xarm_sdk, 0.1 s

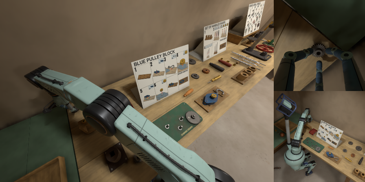R 431 533 38, 4 4 -100, 86 51 6, 40, tips 0 -28 146, 24 14 147, -25 14 146. Base. Camera 66 196 557, 62 -12 -78, -19 -98 0
arm.set_servo_cartesian([430.9, 533.3, 37.7, 176.6, -0.9, 120.8])
arm.set_gripper_position(238)
arm.move_thumb(0.0, -27.7, 146.2)
arm.move_index(24.2, 14.0, 146.7)
arm.move_middle(-24.5, 13.7, 146.1)
base.move(0.0, 0.0, 0.0)

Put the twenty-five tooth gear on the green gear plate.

arm.set_servo_cartesian([431.0, 533.2, 29.0, 176.5, -1.0, 120.8])
arm.set_gripper_position(241)
arm.move_thumb(0.0, -28.1, 146.1)
arm.move_index(24.2, 13.4, 146.7)
arm.move_middle(-23.9, 13.4, 146.3)
base.move(0.0, -0.2, 0.0)
